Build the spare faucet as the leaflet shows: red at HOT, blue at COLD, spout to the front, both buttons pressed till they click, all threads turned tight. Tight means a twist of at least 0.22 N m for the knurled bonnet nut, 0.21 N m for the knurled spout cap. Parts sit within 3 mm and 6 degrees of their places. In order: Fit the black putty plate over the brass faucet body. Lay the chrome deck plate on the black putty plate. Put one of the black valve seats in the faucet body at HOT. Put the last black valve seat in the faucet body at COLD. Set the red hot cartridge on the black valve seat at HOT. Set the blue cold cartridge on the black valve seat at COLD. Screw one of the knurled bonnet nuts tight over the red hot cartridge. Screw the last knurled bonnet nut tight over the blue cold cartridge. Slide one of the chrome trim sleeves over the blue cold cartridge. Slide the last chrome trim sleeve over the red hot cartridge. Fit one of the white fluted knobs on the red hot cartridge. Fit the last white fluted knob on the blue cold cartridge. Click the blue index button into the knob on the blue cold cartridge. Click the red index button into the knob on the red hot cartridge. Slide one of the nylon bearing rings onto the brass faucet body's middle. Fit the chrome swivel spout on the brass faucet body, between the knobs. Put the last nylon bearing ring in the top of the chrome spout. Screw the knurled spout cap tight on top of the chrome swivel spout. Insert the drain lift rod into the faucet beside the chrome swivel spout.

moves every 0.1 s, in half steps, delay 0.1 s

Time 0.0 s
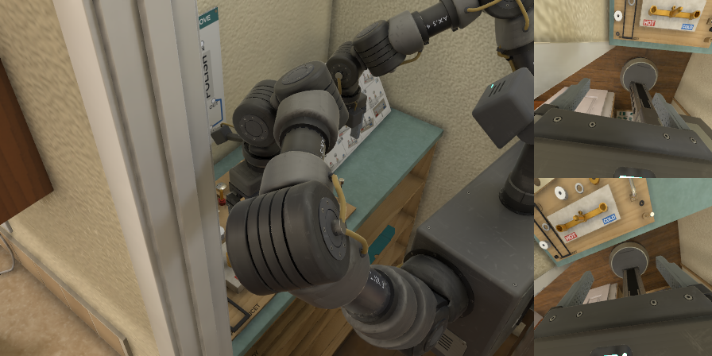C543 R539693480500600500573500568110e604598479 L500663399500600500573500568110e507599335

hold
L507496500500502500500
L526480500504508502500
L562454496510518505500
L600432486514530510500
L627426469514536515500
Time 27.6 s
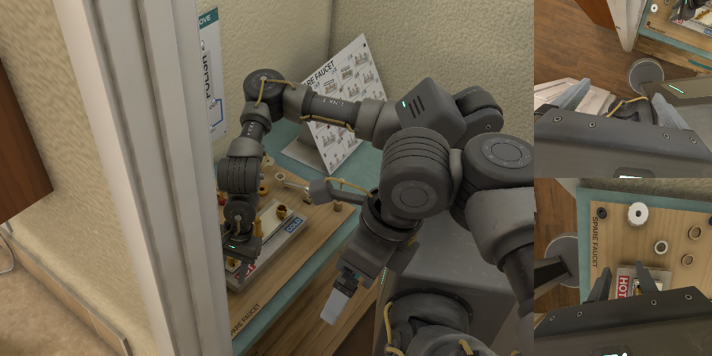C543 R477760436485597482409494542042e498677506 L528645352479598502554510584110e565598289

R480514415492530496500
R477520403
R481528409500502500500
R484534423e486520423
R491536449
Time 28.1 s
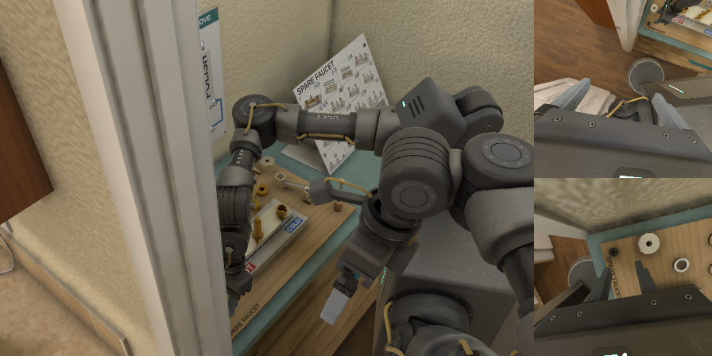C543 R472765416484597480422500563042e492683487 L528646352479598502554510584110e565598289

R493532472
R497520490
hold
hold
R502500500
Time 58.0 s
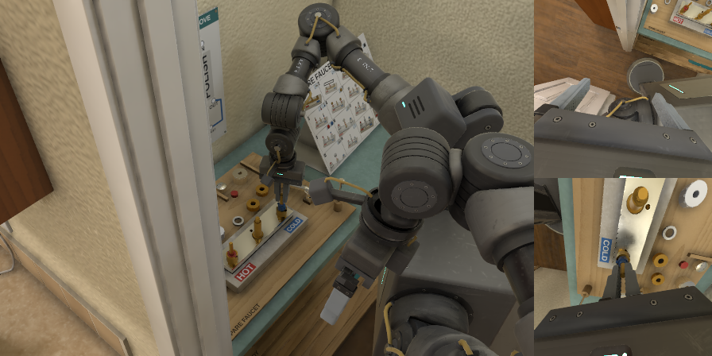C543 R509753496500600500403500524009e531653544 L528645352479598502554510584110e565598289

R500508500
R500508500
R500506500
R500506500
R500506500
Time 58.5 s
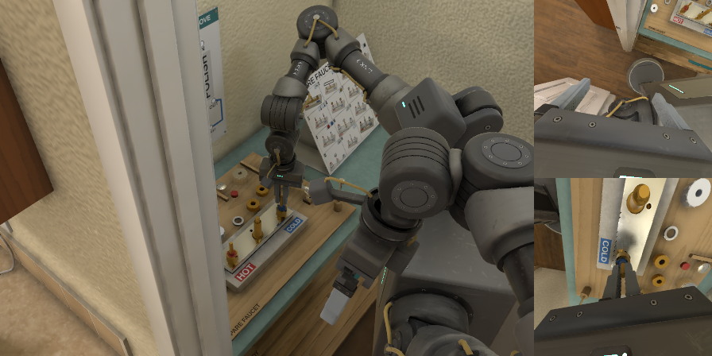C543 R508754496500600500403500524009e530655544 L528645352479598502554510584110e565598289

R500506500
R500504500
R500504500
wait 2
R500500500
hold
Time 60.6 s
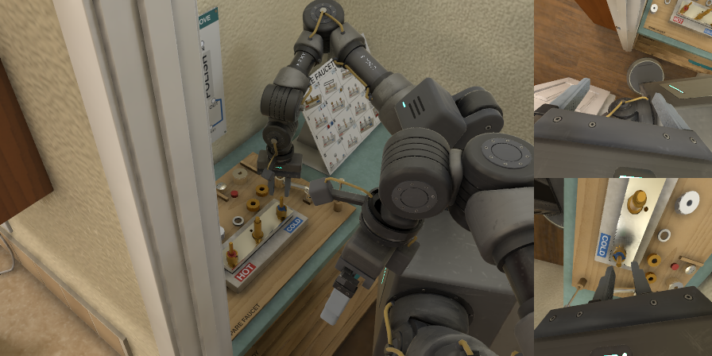C543 R506747498500600500400500509037e534651545 L528645352479598502554510584110e565598289

R456526540500424498500e496512502
R456536540500424500500e490516497
R454552540500436500500e488544505
R454566542500454502500e484564505
R460574536500476502500
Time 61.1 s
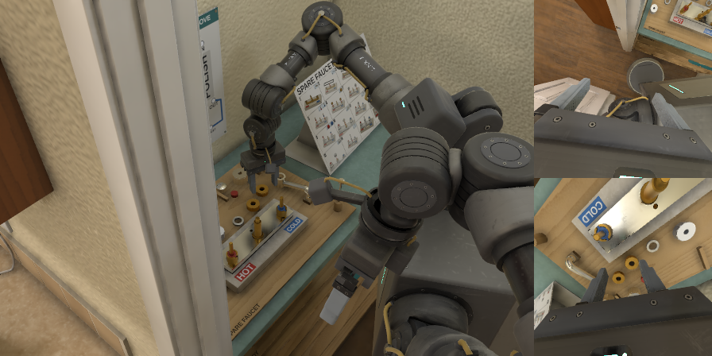C543 R495753507501600500413501450056e533655545 L528645352479598502554510584110e565598289

R470572529500490502503
R483562515
R492546506
R496526500
Re500514502
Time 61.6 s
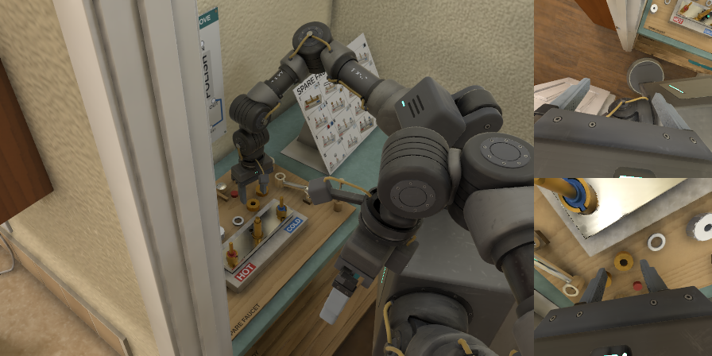C543 R489769513501600500420500440059e529667545 L528646352479598502554510584110e565598289

hold
hold
hold
hold
hold
R502510502
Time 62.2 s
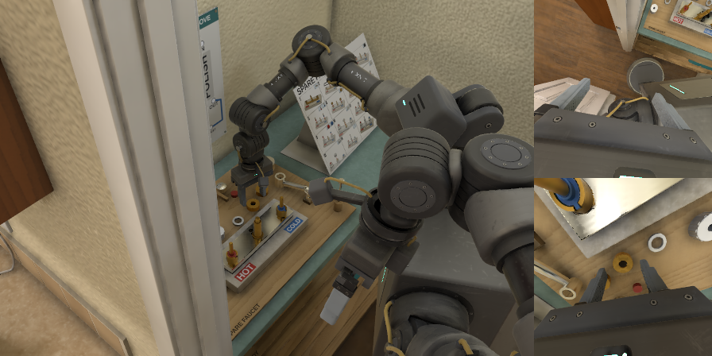C543 R488770513500600500420500441059e529669545 L528646352479598502554510584110e564597288

R500520502
R500530502
R498530500
R500526498
R500518498
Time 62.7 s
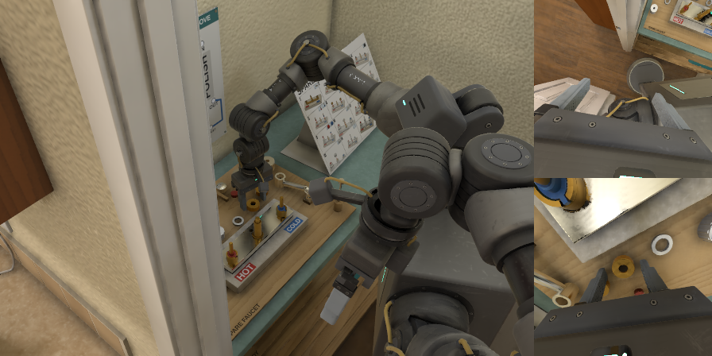C543 R488776514500600500420500441059e528672545 L528645352479598502554510584110e564597288

R502512500
hold
R500500500
hold
R498498498500500500470
hold
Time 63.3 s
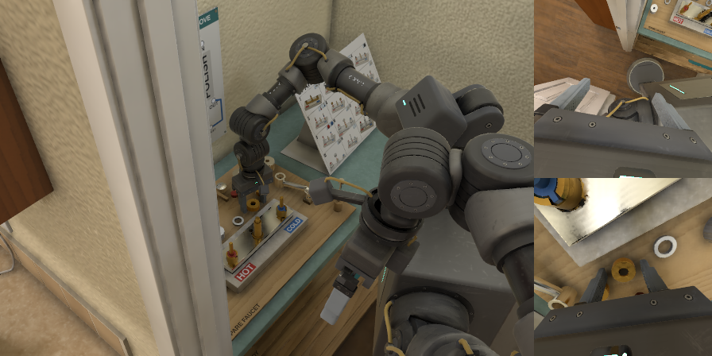C543 R488778513500600500419500441059e528674545 L528645352479598502554510584110e564597288

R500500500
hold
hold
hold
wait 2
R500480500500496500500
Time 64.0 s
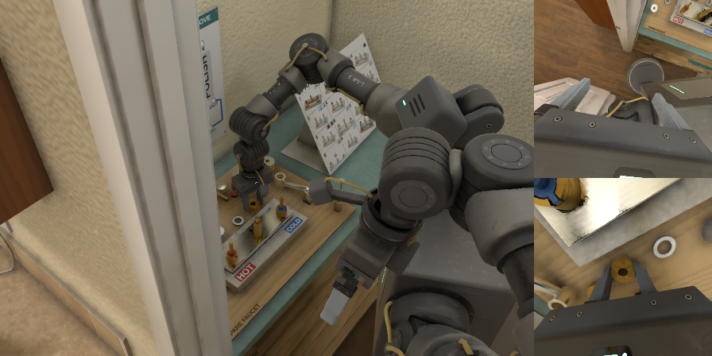C543 R488778513500600500419500441038e528674545 L528646352479598502554510584110e564597288

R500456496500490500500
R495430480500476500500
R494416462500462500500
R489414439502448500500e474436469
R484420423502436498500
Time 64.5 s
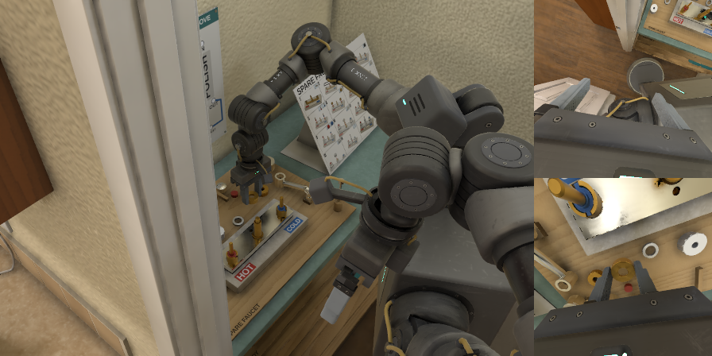C543 R487764509500600500433499426039e528666544 L528645353479598502554510584110e564597288

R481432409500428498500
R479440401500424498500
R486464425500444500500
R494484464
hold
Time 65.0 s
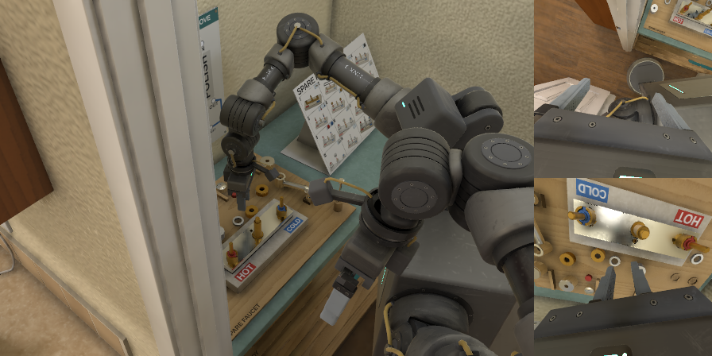C543 R483750488500600501480501402029e517654532 L528646352479598502554510584110e565598289

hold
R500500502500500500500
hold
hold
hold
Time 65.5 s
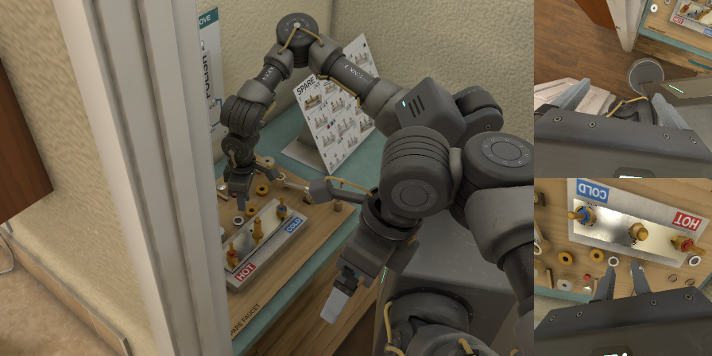C543 R483750488500600501481501402029e517653531 L528645352479598502554510584110e565598289

hold
R505500516500502500505
R508502534500502500513
R511514553500504500500
R513528561498506500505
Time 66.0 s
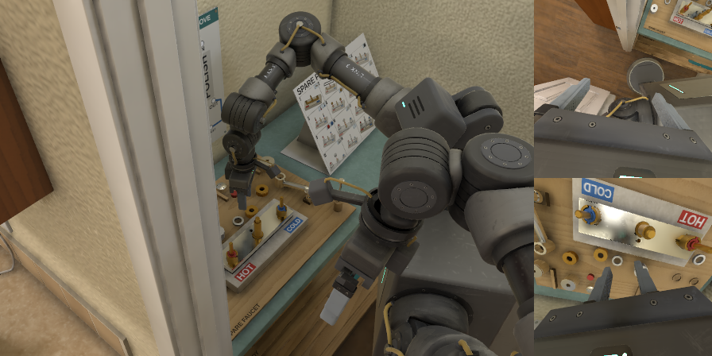C543 R484750492500600501480501402042e519654533 L528646352479598502554510584110e565598289

R515548563498508500500
R513560559500508500500
R510564545500506500500
R507556528500506500500
R503548514
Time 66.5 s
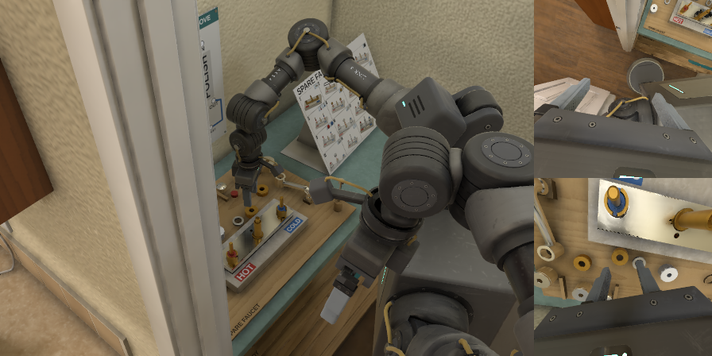C543 R487763506500600500474500403045e525662542 L528645353479598502554510584110e565598289

R502536506e496518500
R500522502
hold
hold
hold
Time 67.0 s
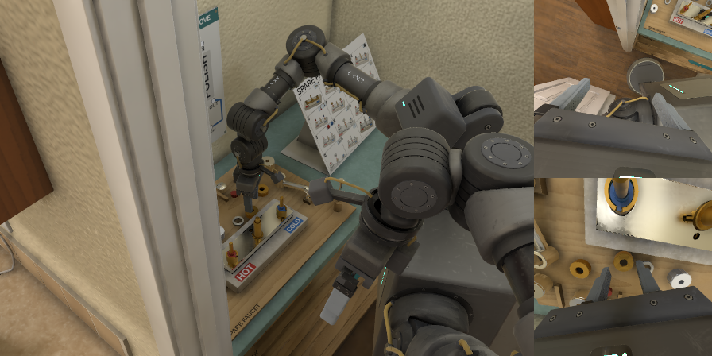C543 R488769507500600500473500404045e525667542 L528646352479598502554510584110e565598289

R500510498
R500522498
R500534498
R498534500
R500532500e502532506
R500522500e506534508
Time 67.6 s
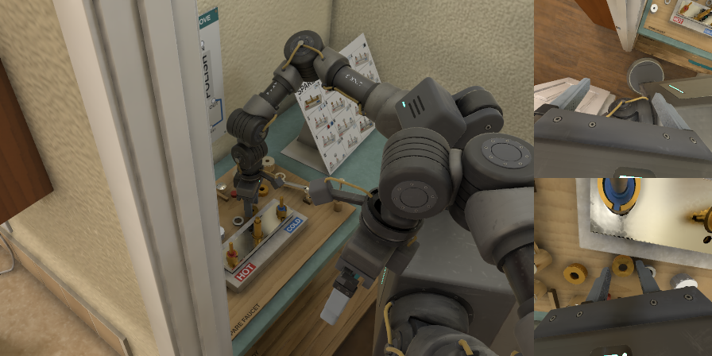C543 R487775507500600500473500404045e524671541 L528646352479598502554510584110e565598289

R500514500e504522506
R500504500e502506504
Re500496502
R500498498500502500484
hold
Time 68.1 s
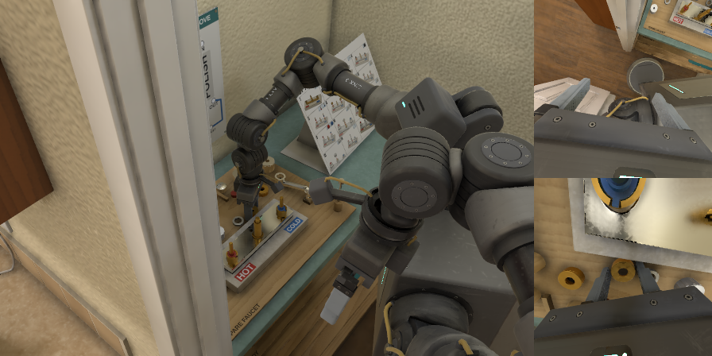C543 R487778507500600500473500404045e524675542 L528645352479598502554510584110e565598289

R500500500
hold
hold
hold
R500482498500498500500
R500460496500496500500
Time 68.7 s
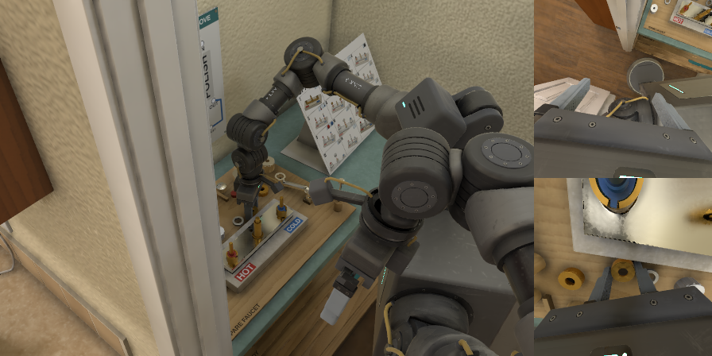C543 R487778507500600500472500404039e524675542 L528646352479598502554510584110e565598289

R497436486500490500500
R495424472500482500500
R488416451500474500500
R485418433500468500500
R482428417500464500500e459446450
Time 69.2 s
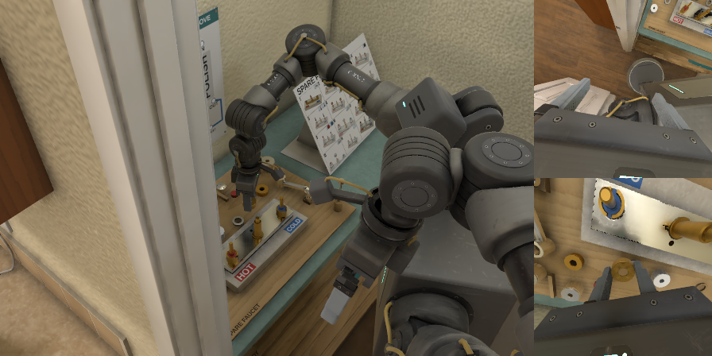C543 R486761500499600500486500401039e524666541 L528645353479598502554510584110e565598289

R481440411500462500500e451450437
R479450405500460498500
R479456401500460498500
R479466399500462500500
R479474401500466500500
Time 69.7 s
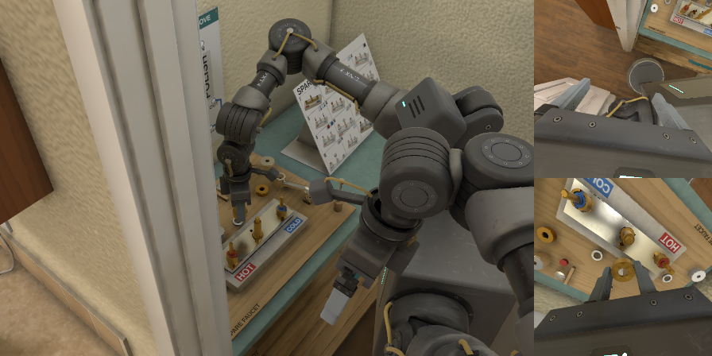C543 R481747477500600500520500402039e512654526 L528646352479598502554510584110e565598289

R481486409498472500500
R484496421498478500500
R489510445498486500500
R492516464500490500500
R497514484
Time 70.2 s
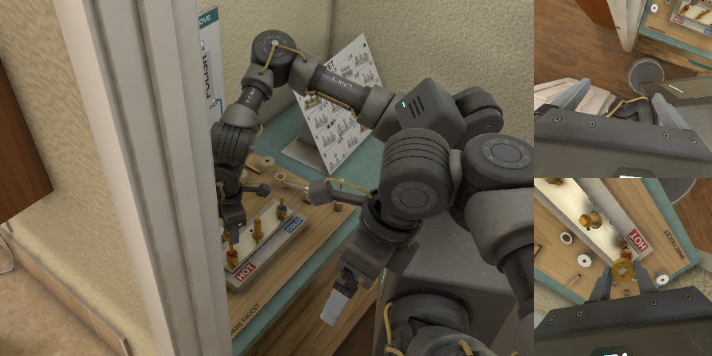C543 R477746458501600500539499408039e502653509 L528646352479598502554510584110e565598289

R498506494
hold
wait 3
R502500502
R502502502
R502506502
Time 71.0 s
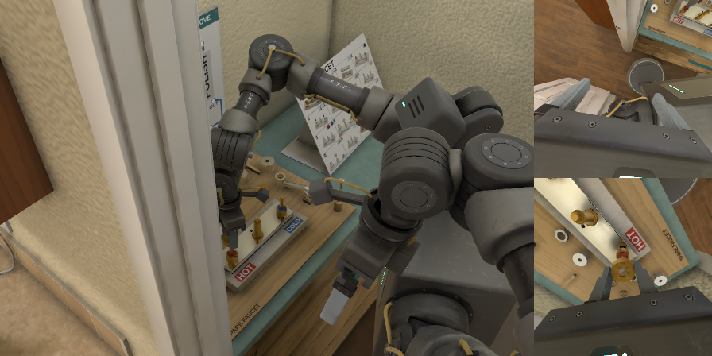C543 R477747456500600500540500408039e501654507 L528646352479598502554510584110e565598289

R502510500
R502512500
R500512500
R500512500
R500512500e498502498
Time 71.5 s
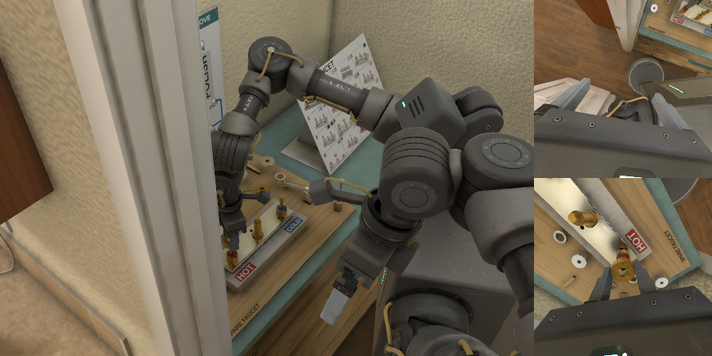C543 R477750456500600500540500408039e501656507 L528646352479598502554510584110e565598289

R500512500500500502500
R500510500
R502512500
R500512500
R500512500
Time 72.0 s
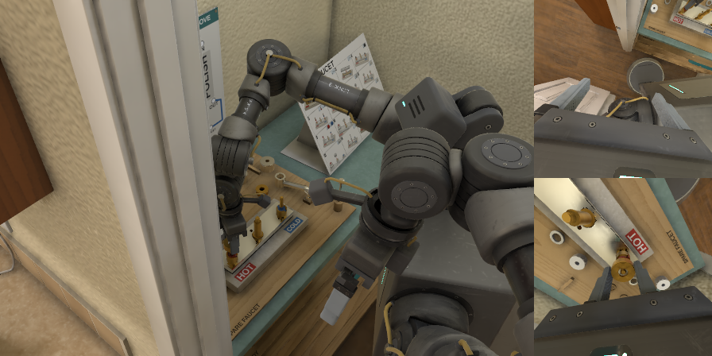C543 R477753456500600500540500408039e500657507 L528646352479598502554510584110e565598289

R500512500
R500512500
R500512500
R500510500
R500512500
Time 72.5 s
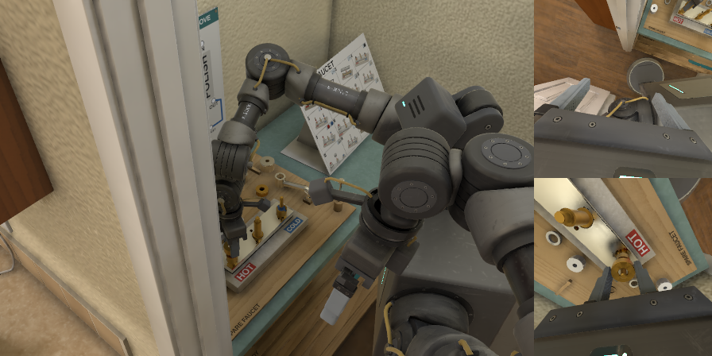C543 R477756456500600500540500408039e499660506 L528646352479598502554510584110e565598289

R500512500
R500510500
R500508500
R500506500
R502506500
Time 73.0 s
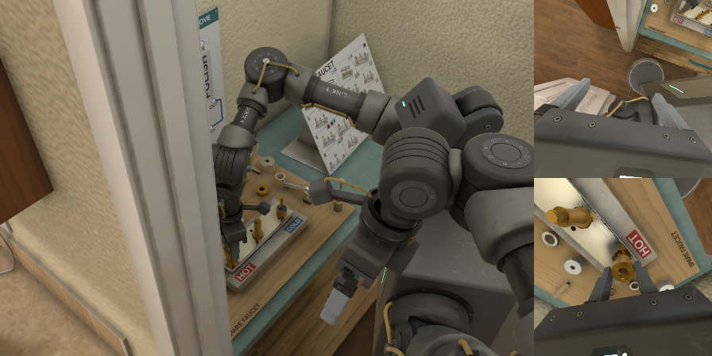C543 R477759456500600500540500408039e499662506 L528645352479598502554510584110e565598289

R502506500
R502506500
R500506500
R500506500
R500506500
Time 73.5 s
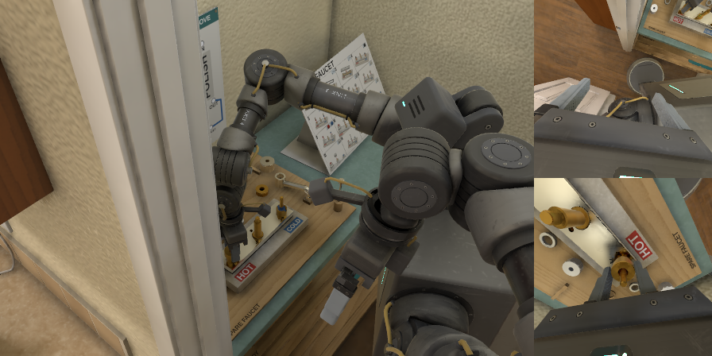C543 R477761456500600500540500408039e499663506 L528645352479598502554510584110e565598289

R500506500
R500506500
hold
R500500500
hold
hold
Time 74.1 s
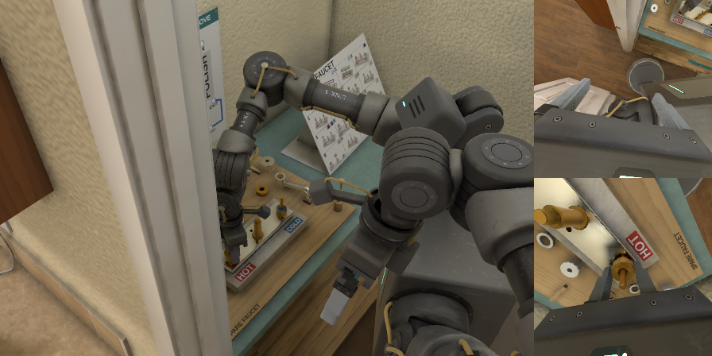C543 R477762456500600500540500408039e498664506 L528646352479598502554510584110e565598289

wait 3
R500500500500544500500
R500500500500588500500
R500500500500612500500
R500500500500612500500
R500500500500612500500e500502502
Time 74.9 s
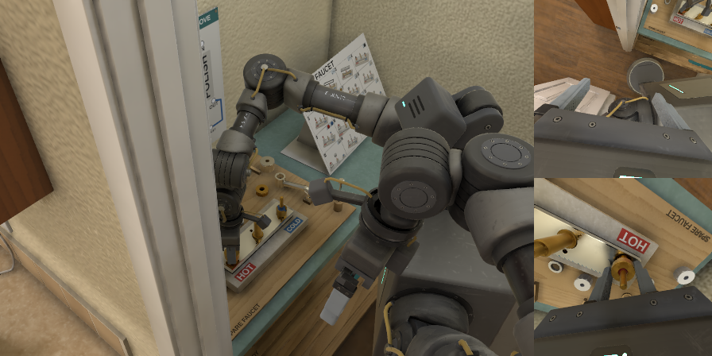C543 R477762456500600500493500400039e499667507 L528646352479598502554510584110e565598289

R500500502500614500500e500488498
R500500502500614500500
R500500502500612500500e500504500
R500500502500614500500e500492500
R500500502500614500500
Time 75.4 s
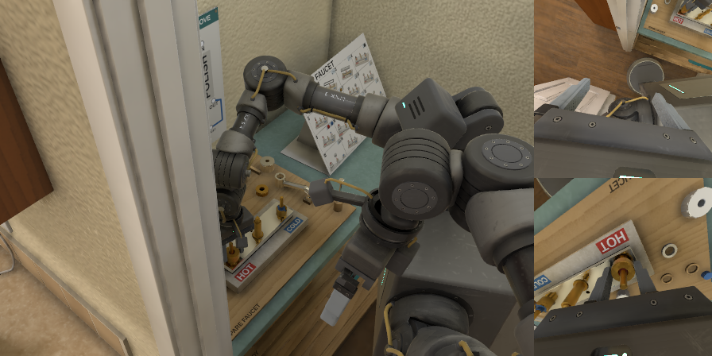C543 R477762456500600500414500449039e499668507 L528646352479598502554510584110e565598289

R500500502500614500500
R502500502500614500500e500494498
R502500502500612500500
R502500502500614500500e500498500
R502500502500614500500e500506500
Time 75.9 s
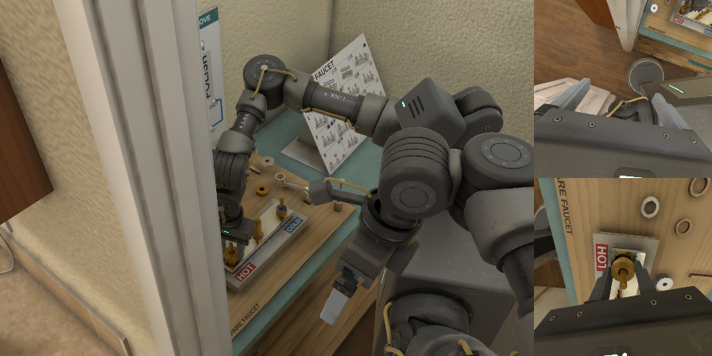C543 R477762456500600500410500543039e498667507 L528646352479598502554510584110e565598289

R502500502500612500500e500494498
R502500502500612500500
R502500502500606500500e500506500
R502500502500572500500
hold
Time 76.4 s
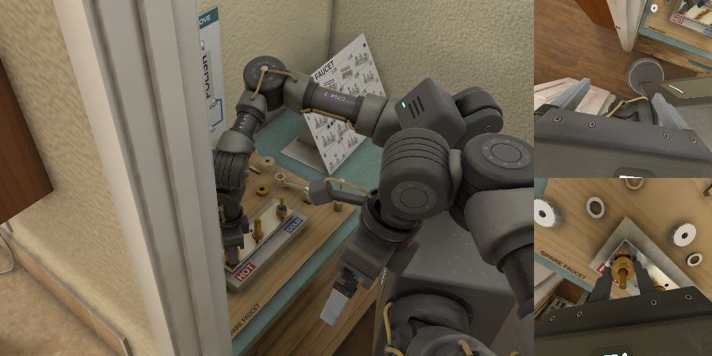C543 R477762456500600500483500599039e499668507 L528646352479598502554510584110e565598289

hold
hold
R502500502500500498510
R502500502500500498507
hold
R502500502500498500500
